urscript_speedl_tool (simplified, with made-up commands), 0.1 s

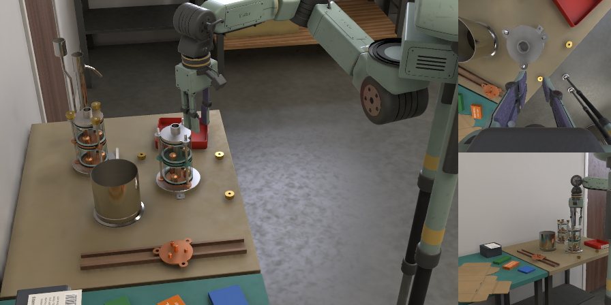R -73 822 1327, 1 100 -1, 71 0 70, 30. Base. Camera 1026, 0 57 82, 100 0 0

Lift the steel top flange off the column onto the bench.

speedl(in_tool([0.147, -0.062, 0.024, 0.00, -0.03, 0.40]), a=5)
rq_move(192)
set_base([0.000, 0.000, 0.00])
